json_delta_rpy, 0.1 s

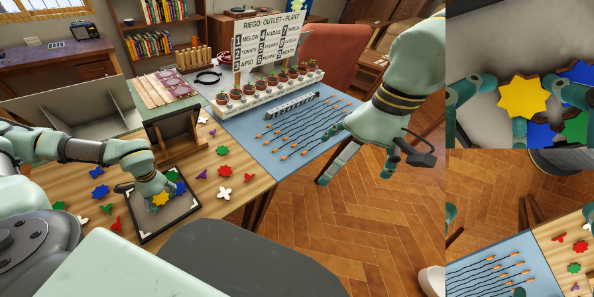R 433 -128 287, 0 0 -100, 0 100 0, 142, tips 0 -82 147, 71 41 147, -71 41 147. L 277 351 24, 0 0 -100, 30 95 0, 57, tips 0 37 147, 32 -18 147, -32 -18 147. Base. Head 23 47. Camera 98 32 600, 62 26 -74, 39 -92 0

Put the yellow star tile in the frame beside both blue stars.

{"left": {"position": {"x": 0.8, "y": 4.6, "z": 6.8}, "rotation": {"roll": 0.0, "pitch": 0.0, "yaw": 0.3}, "grip": 0.47}}
